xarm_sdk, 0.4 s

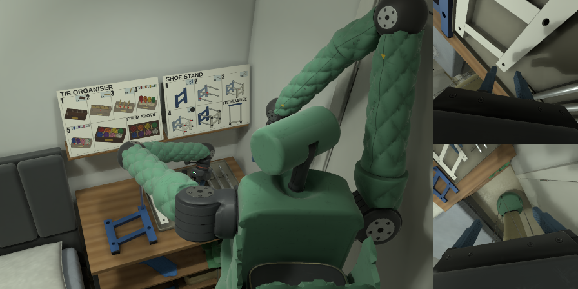R 444 -15 581, 0 0 -100, 0 -100 0, 110. L 748 228 76, -49 15 -86, 63 -62 -47, 38. Base. Camera -689 285 1579, 77 -7 -64, -3 -100 7
right.set_servo_cartesian([443.8, -15.0, 580.8, 179.9, 0.1, 0.0])
right.set_gripper_position(850)
left.set_servo_cartesian([747.7, 228.0, 76.1, -151.1, 11.9, 52.1])
left.set_gripper_position(293)
base.move(0.0, 0.0, 0.0)

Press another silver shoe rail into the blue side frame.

right.set_servo_cartesian([444.4, -15.3, 580.4, 179.9, 0.2, 0.0])
left.set_servo_cartesian([782.3, 149.2, 66.3, -169.0, 35.0, 30.8])
